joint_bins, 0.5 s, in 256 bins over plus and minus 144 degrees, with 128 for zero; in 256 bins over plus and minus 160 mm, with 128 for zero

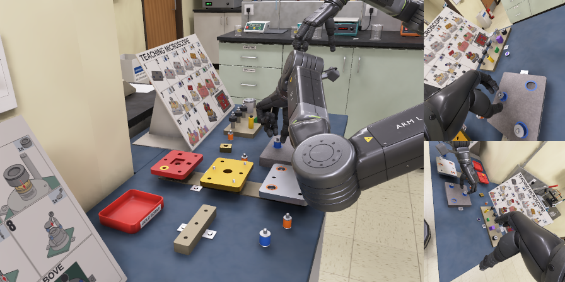R joints 109 77 -78 111 108 -76 -8, 417 -306 233, 0 0 -100, 71 70 0, 96, tips 15 -12 123, 21 106 124, 4 106 125, -13 107 122, -28 104 102. L joints 68 28 -63 112 54 -78 30, 460 7 63, 0 0 -100, -72 69 0, 31, tips 15 -24 125, 24 -70 125, 7 -70 126, -10 -40 60, -22 -41 54. Torso joints 254. Base. Camera 265 906 439, 36 -84 -40, -92 -38 -2

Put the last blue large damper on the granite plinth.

128 128 128 128 128 128 128 255 128 128 128 128 128 128 128 128 128 128 128 128 128 128 128 125 143 135 136 135 128 125 96 128 128 128 128 128 128 128 128 128 128 127 131 128 129 131 128 128 128 128
